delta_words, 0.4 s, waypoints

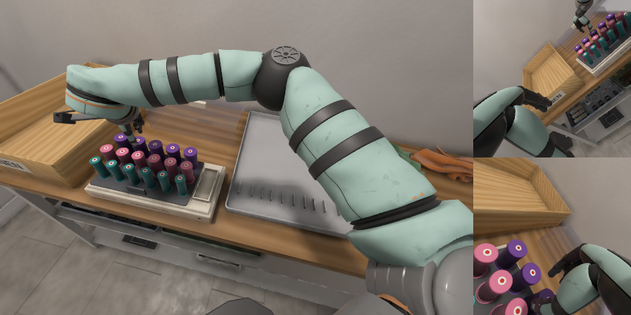R -229 342 371, -1 100 0, -11 0 99, 23, tips 12 14 104, 12 64 105, 5 37 60. L -536 204 25, 0 100 0, -6 0 -100, 81, tips 13 10 103, 18 -89 104, 3 -90 105. Base. Head -27 37. Camera 1298, 7 73 68, 100 -9 0

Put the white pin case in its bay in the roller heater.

R right 147 away 21 cw 25 open 1t500500500i500500500m500500503 L right 0 B500500500
